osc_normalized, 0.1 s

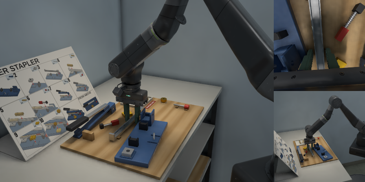R 538 301 867, 0 0 -100, 71 71 0, 31. Base. Camera -324 558 1349, 88 -28 -38, -31 -95 -1

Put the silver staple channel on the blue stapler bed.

[0.000, 0.000, 0.000, 0.000, 0.000, 0.000, 0.78, 0.000, 0.000, 0.000]
